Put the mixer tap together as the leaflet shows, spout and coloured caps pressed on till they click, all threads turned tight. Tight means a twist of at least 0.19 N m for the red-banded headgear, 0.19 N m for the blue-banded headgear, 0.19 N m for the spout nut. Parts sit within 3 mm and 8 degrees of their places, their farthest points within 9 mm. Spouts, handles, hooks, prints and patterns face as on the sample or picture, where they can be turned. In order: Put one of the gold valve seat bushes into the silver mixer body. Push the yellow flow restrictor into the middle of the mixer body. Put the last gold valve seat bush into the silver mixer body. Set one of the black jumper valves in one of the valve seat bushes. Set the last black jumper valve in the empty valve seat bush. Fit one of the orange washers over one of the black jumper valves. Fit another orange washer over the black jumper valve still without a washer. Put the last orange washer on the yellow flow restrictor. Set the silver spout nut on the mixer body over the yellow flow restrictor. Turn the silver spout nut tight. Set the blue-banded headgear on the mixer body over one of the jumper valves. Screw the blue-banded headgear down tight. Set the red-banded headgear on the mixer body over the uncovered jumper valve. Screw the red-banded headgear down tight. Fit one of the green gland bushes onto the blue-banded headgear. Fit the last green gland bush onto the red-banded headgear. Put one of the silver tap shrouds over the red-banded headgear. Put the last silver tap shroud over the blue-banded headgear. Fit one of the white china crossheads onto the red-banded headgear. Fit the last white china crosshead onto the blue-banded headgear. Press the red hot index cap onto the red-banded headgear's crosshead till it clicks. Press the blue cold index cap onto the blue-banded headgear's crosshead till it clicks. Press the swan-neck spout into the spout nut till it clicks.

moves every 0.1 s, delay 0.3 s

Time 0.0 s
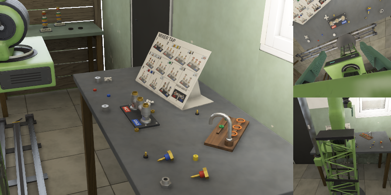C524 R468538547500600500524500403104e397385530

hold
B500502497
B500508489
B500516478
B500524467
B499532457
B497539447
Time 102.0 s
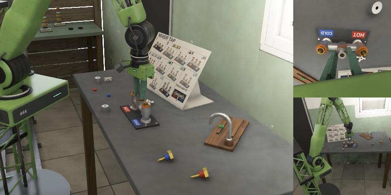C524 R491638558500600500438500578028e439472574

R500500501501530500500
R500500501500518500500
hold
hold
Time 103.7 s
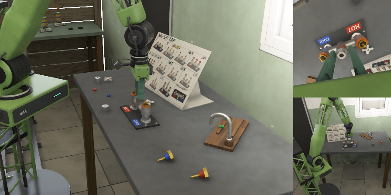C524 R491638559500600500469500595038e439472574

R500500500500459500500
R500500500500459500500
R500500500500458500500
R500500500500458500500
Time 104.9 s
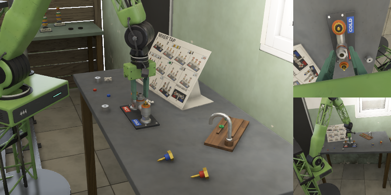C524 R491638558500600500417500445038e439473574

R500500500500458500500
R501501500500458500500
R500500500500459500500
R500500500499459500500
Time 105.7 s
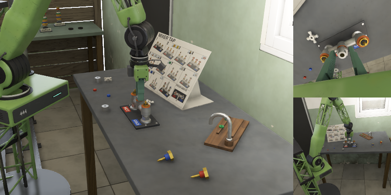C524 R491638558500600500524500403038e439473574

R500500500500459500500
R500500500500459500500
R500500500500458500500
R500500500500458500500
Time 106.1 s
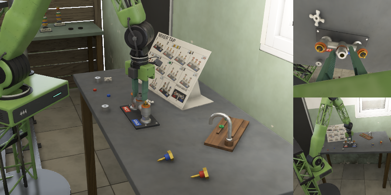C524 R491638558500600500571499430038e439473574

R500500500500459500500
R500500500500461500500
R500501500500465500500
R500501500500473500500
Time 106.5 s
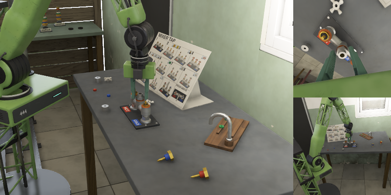C524 R491638558500600500600500491038e439473574

R500500500500486500500
hold
hold
R500500500500500500482
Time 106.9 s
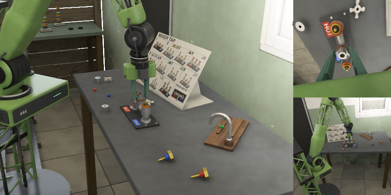C524 R491639558500600500591500541038e439473573

hold
hold
hold
R500500500
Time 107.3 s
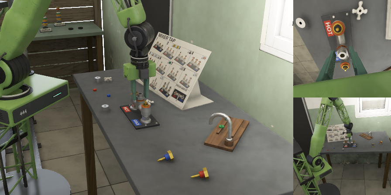C524 R491638558500600500590500544036e439473573

hold
R500500500500505500500
R500500500500516500500
R500500500500527500500
R500500500500535500500
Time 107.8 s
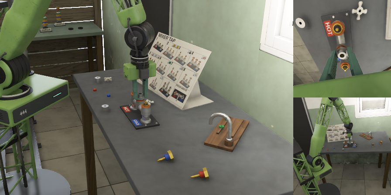C524 R491638558500600500590500544028e439473574

R500500500500540500500
R500500500500542500500
R500500500500542500500
R500500500500541500500
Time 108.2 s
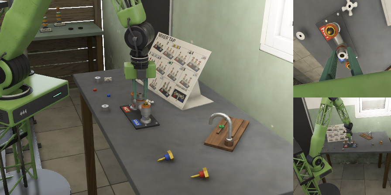C524 R491638558500600500600500510028e439473574

R500500500500541500500
R500500500500541500500
R500500500500542500500
R500500500500542500500
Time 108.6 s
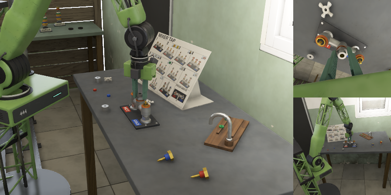C524 R491638558500600500587500450028e439473574

R500500500500541500500
R500500500500541500500
R500500500500542500500
R500500500500542500500
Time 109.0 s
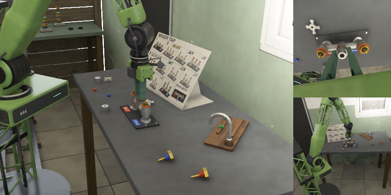C524 R491639558500600500542500409028e439473574

R500500500500541500500
R500500500500541500500
R500500500500542500500
R500500500500542500500
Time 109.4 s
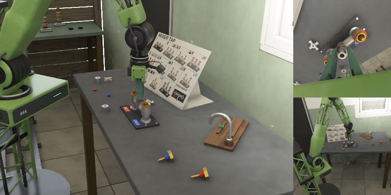C524 R491639558500600500482500402028e439473574

R500500500500541500500
R500500500500541500500
R500500500500541500500
R500500500500542500500
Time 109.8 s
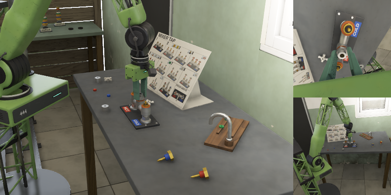C524 R491639558500600500428500430028e440473574

R500500500500542500500
R500500500500541500500
R500500500500541500500
R500500500500542500500
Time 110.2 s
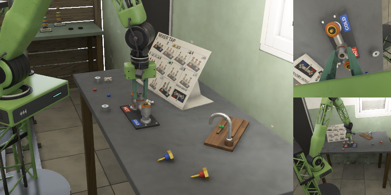C524 R491639558500600500401500484028e440473574

R500500500500542500500
R500500500500541500500
R500500500500541500500
R500500500500542500500
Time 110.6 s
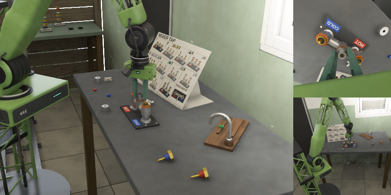C524 R491639558499600500410499544028e440473574

R500500500500542500500
R500500500500540500500
R500500500500536500500
R500500500500529500500
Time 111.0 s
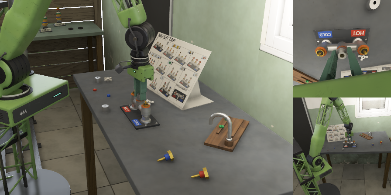C524 R491639558500600500452499588028e440473573

R500500500500516500500
hold
R500500500500501500500
hold
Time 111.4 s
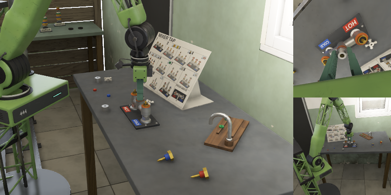C524 R491639558500600501503499600028e440473573

hold
R500500500500500500510
R500500500500500500509
hold
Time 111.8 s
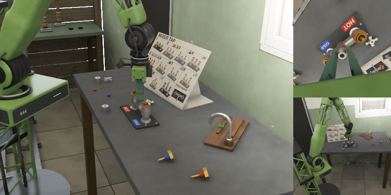C524 R491639558500600501508499600028e440473573

hold
R500500500500497500500
R500500500500486500500
R500500500500475500500
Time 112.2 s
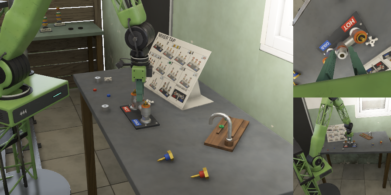C524 R491639558500600501508499600037e440473573

R500500500500466500500
R500500500500461500500
R500500500500459500500
R500500500500458500500
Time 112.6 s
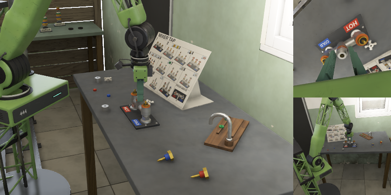C524 R491639558500600500489500599037e440473573

R500500500500458500500
R500500500500459500500
R500500500500459500500
R500500500500459500500
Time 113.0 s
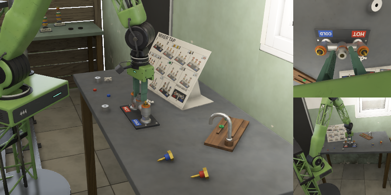C524 R491639558500600500435500576037e440473574

R500500500500459500500
R500500500500458500500
R500500500500458500500
R500500500500459500500
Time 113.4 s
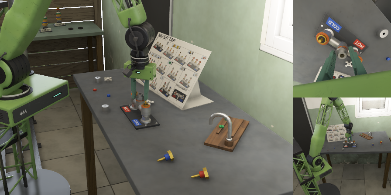C524 R491639558500600500405500532037e440473574

R500500500500459500500
R500500500500458500500
R500500500500458500500
R500500500500459500500
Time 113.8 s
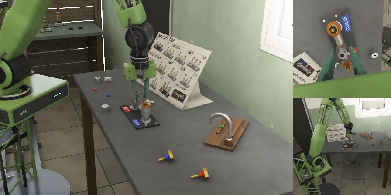C524 R491639558500600500407500464037e440473574

R500500500500459500500
R500500500500459500500
R500500500500459500500
R500500500500458500500
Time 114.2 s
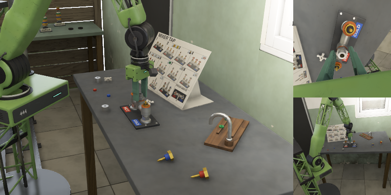C524 R491639558500600500445500417037e440473574

R500500500500458500500
R500500500500459500500
R500500500500459500500
R500500500500458500500
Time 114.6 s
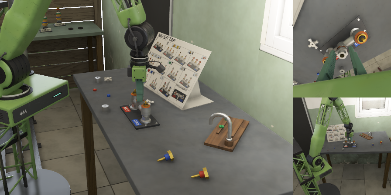C524 R491639558500600500503500400037e439473574

R500500500500458500500
R500500500499459500500
R500500500499459500500
R500500500500459500500
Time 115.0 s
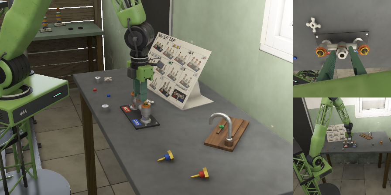C524 R491639558500600500560500420037e439473574

R500500500500458500500
R500500500500458500500
R500500500500459500500
R500500500500463500500
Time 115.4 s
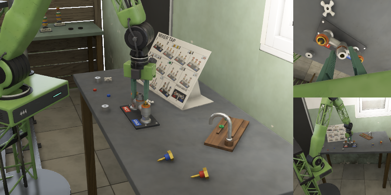C524 R491639558500600500595499470037e439473574

R500500500500469500500
R500500500500481500500
hold
hold
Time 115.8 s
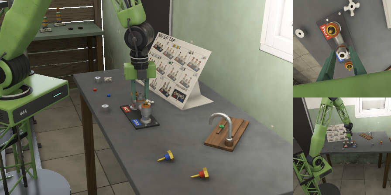C524 R491639558501600500596499528037e439473574

R500500500500500500483
hold
hold
hold
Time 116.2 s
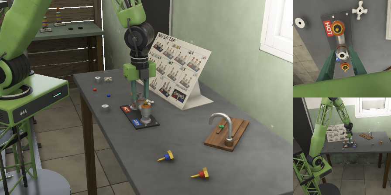C524 R491639558501600500590499544037e439473573

hold
hold
R500500500500502500500
R500500500500511500500
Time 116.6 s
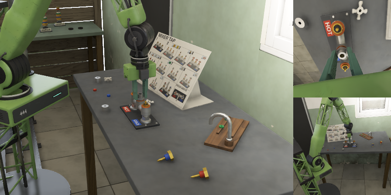C524 R491639558500600500590499544028e439473573

R500500500500523500500
R500500500500533500500
R500500500500539500500
R500500500500541500500
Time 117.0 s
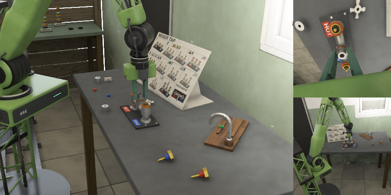C524 R491639558501600500594499534028e439473573

R500500500500541500500
R500500500500541500500
R500500500500541500500
R500500500500542500500
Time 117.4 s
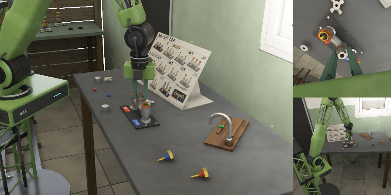C524 R491639558500600500597499477028e440473574

R500500500500542500500
R500500500500541500500
R500500500500541500500
R500500500500542500500
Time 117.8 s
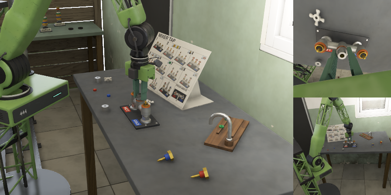C524 R491639558500600500566499425028e440473574

R500500500500542500500
R500500500500541500500
R500500500500541500500
R500500500500541500500
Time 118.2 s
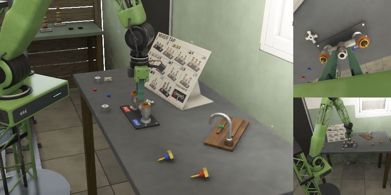C524 R491639558500600499511499401028e440473574

R500500500500542500500
R500500500500542500500
R500500500500541500500
R500500500500541500500
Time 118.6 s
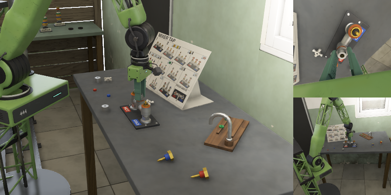C524 R491639558500600500459499409028e440473574

R500500500500542500500
R500500500500542500500
R500500500500541500500
R500500500500541500500
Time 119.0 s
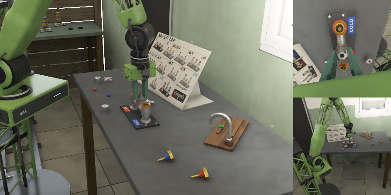C524 R491639558499600500410499456028e440473574

R500500500500542500500
R500500500500542500500
R500500500500541500500
R500500500500541500500
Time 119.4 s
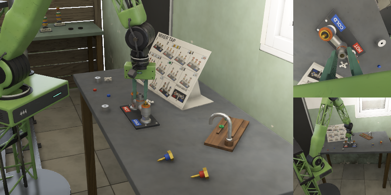C524 R491639558499600500401499516028e440473573

R500500500500542500500
R500500500500542500500
R500500500500541500500
R500500500500541500500
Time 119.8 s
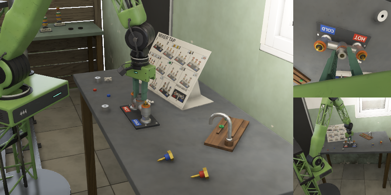C524 R491639558500600500429499570028e440473573

R500500500500538500500
R500500500500533500500
R500500500500522500500
hold
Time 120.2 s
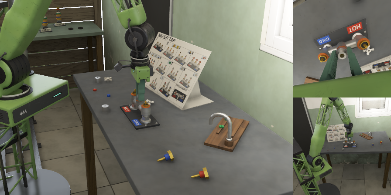C524 R491639558500600501482499598028e440473573

hold
R500500500500500500510
R500500500500500500509
hold
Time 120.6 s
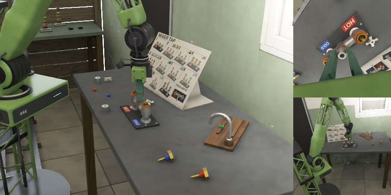C524 R491639558500600501508499600028e440473573

hold
hold
R500500500500491500500
R500500500500479500500
R500500500500469500500
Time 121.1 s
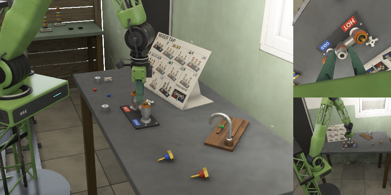C524 R491639558500600501508499600037e440473573

R500500500500462500500
R500500500500459500500
R500500500500459500500
R500500500500459500500
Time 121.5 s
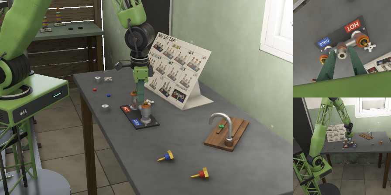C524 R491639558500600501481499598037e440473573

R500500500500459500500
R500500500500458500500
R500500500500458500500
R500500500500459500500
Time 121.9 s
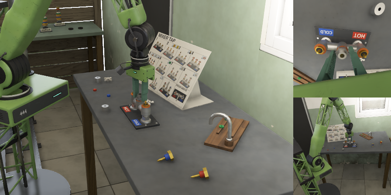C524 R491639558500600500428499569037e440473573

R500500500500459500500
R500500500500459500500
R500500500500459500500
R500500500500458500500
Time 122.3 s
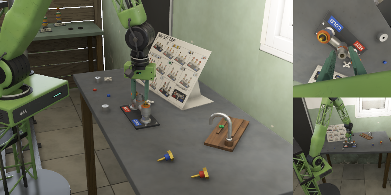C524 R491639558500600500401500515037e440473573

R500500500500458500500
R500500500500459500500
R500500500500459500500
R500500500500458500500
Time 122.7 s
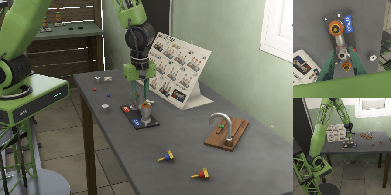C524 R491639558500600500411500455037e440473574

R500500500500458500500
R500500500500459500500
R500500500500459500500
R500500500500459500500
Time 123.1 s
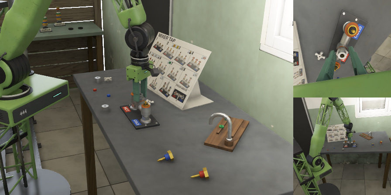C524 R491639558500600500453500412037e440473574

R500500500500459500500
R500500500500458500500
R500500500500458500500
R500500500500459500500
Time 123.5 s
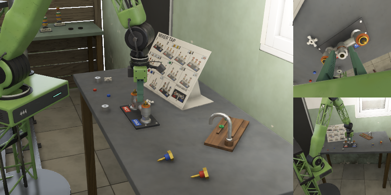C524 R491639558500600500512500401037e440473574

R500500500500459500500
R500500500500458500500
R500500500500458500500
R500500500500459500500
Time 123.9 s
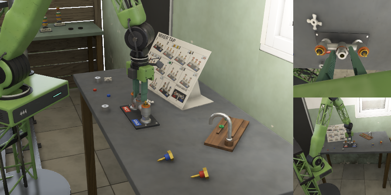C524 R491639558500600500567500426037e440473573

R500500500500459500500
R500500500500459500500
R500500500500461500500
R500500500500466500500
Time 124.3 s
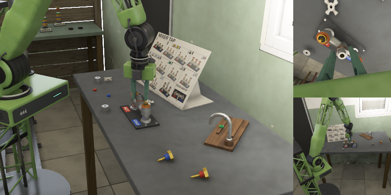C524 R491639558500600500598500479037e440473573

R500500500500476500500
R500500500500488500500
hold
hold
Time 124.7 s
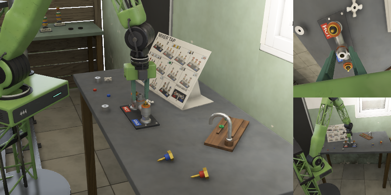C524 R491639558500600500594500534037e440473573

R500500500500501500483
hold
hold
hold
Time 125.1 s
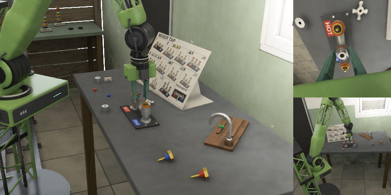C524 R491639558500600500590500544037e440473573

hold
hold
R500500500500506500500
R500500500500517500500
